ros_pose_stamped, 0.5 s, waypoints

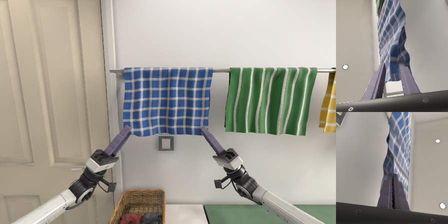R 652 -189 1258, 39 54 74, -90 7 42, 2. L 650 117 1263, 30 -60 74, 90 -7 -42, 31. Base. Head -4 8. Camera 162 -7 1402, 99 -7 -14, -7 -100 0
right_pose: {position: {x: 0.6517, y: -0.1888, z: 1.2577}, orientation: {x: -0.047, y: 0.354, z: 0.681, w: 0.639}}
right_gripper: {position: 0.0020}
left_pose: {position: {x: 0.6498, y: 0.1170, z: 1.2627}, orientation: {x: 0.077, y: 0.351, z: -0.727, w: 0.585}}
left_gripper: {position: 0.0307}
base: {forward: 0.0000, left: 0.0000, turn_left: 0.000}
head: {pan: -0.070, tilt: 0.139}

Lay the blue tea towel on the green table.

right_pose: {position: {x: 0.6516, y: -0.1887, z: 1.2577}, orientation: {x: -0.047, y: 0.355, z: 0.681, w: 0.639}}
right_gripper: {position: 0.0000}
left_pose: {position: {x: 0.6526, y: 0.1266, z: 1.2635}, orientation: {x: 0.072, y: 0.348, z: -0.727, w: 0.588}}
left_gripper: {position: 0.0400}
base: {forward: -0.0002, left: 0.0000, turn_left: 0.000}
